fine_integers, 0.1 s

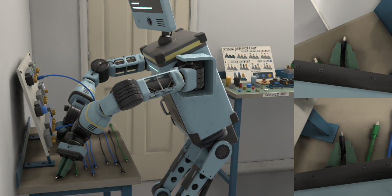R 603 -150 16, 33 -63 -70, -89 -46 0, 13. L 610 316 16, 46 54 -70, 76 -65 0, 12. Base. Camera 611 1815 674, -22 -95 -23, -97 22 1
60282,-14981,1554,22009,-13394,9227,1314,61015,31568,1556,-23927,-11082,-9965,1178,0,0,0

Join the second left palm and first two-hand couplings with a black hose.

60289,-14988,1460,22059,-13409,9132,2675,61016,31574,1458,-23949,-11091,-9934,0,13,-1,-1
